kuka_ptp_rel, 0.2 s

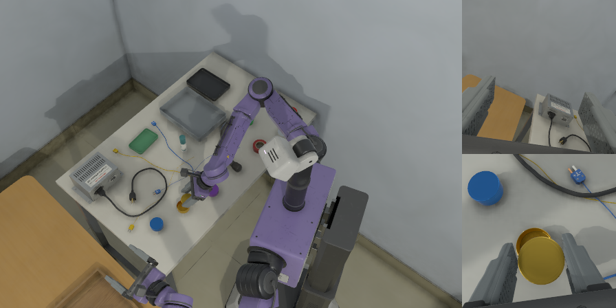R joints 101 39 65 127 32 65 57, 462 -36 63, 51 29 -81, 49 -87 0, 51. L joints 141 128 73 144 70 51 9, 432 373 379, 97 -25 -7, -23 -94 25, 94. Torso joints 695. Base. Camera -55 712 1669, 23 -52 -83, -92 -39 -1

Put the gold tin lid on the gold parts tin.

R: PTP_REL {A1 -1.58, A2 -1.87, A3 -0.24, A4 -2.35, A5 -0.99, A6 -0.78, A7 0.73}
R: GRIP(40.8)
